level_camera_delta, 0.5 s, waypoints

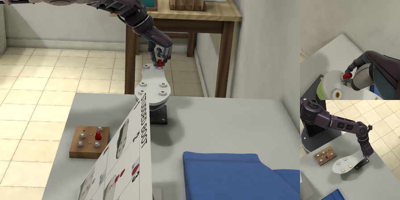R 51 532 1387, 0 100 0, 100 0 0, 3, tips 10 28 104, 17 49 106, 6 37 59, -8 35 53, -18 34 47. Base. Camera 1499, 2 43 90, 100 -4 0

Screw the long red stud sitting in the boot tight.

R500499500500500500508t503495500i497506500m500500500r500500499l500500500 B500500500
